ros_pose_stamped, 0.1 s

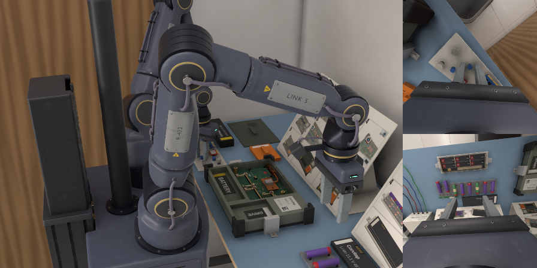R 375 -341 243, 0 0 -100, 0 100 0, 60. L 266 339 22, 0 0 -100, -69 72 0, 22. Base. Camera -84 -1099 845, 21 87 -45, 97 -25 -3
right_pose: {position: {x: 0.3749, y: -0.3411, z: 0.2430}, orientation: {x: -0.001, y: 1.000, z: 0.002, w: 0.001}}
right_gripper: {position: 0.0601}
left_pose: {position: {x: 0.2658, y: 0.3392, z: 0.0215}, orientation: {x: -0.373, y: 0.928, z: 0.000, w: 0.001}}
left_gripper: {position: 0.0221}
base: {forward: 0.0000, left: 0.0000, turn_left: 0.000}

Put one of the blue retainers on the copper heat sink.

right_pose: {position: {x: 0.3751, y: -0.3411, z: 0.2429}, orientation: {x: -0.001, y: 1.000, z: 0.002, w: 0.001}}
left_pose: {position: {x: 0.2663, y: 0.3401, z: 0.0219}, orientation: {x: -0.374, y: 0.928, z: 0.000, w: 0.001}}
left_gripper: {position: 0.0001}
base: {forward: 0.0000, left: 0.0001, turn_left: 0.000}
